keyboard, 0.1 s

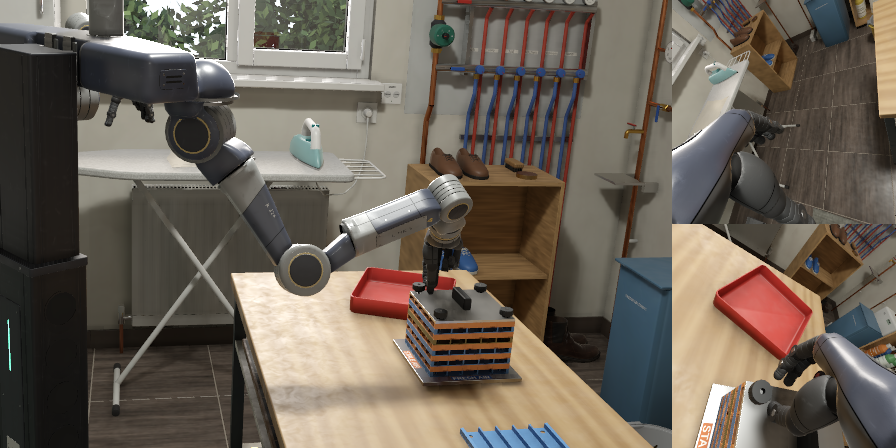R 229 603 1691, -1 100 0, 11 0 99, 25, tips 14 27 124, 24 67 125, 6 67 125, -10 40 66, -21 39 59. L -465 382 2100, 0 100 0, -67 0 -74, 96, tips 15 12 123, 21 -106 124, 4 -106 125, -13 -107 122, -28 -104 102. Base. Camera 746, 2 28 96, 100 -6 0

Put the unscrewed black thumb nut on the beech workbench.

R> x1
